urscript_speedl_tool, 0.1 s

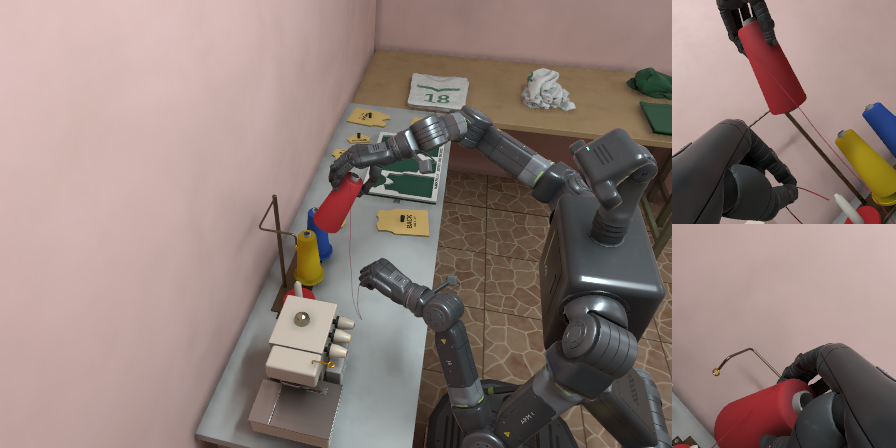R 25 707 912, -45 89 -3, -89 -45 -10, 48, tips 15 15 124, 21 77 126, 4 79 126, -12 70 122, -27 73 109. L 64 889 790, -60 68 42, 49 73 -47, 0, tips 15 -42 124, 17 -51 125, 6 -45 63, -10 -43 56, -22 -42 51. Base. Camera 1127, 0 67 74, 100 1 0

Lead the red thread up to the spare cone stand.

speedl(in_tool([0.025, -0.031, 0.282, 0.90, 0.06, -0.14]), a=5) # right
rq_move(168) # right
set_thumb([0.000, 0.000, 0.000]) # right
set_index([0.000, 0.000, 0.000]) # right
set_middle([0.000, 0.000, 0.000]) # right
set_ring([0.000, 0.000, 0.000]) # right
set_little([0.000, 0.000, 0.000]) # right
speedl(in_tool([-0.033, -0.011, -0.029, 0.04, 0.00, -0.14]), a=5) # left
rq_move(255) # left
set_thumb([0.000, 0.000, 0.000]) # left
set_index([0.000, 0.000, 0.000]) # left
set_middle([0.000, 0.000, 0.000]) # left
set_ring([0.000, 0.000, 0.000]) # left
set_little([0.000, 0.000, 0.000]) # left
set_base([0.000, 0.000, 0.00])
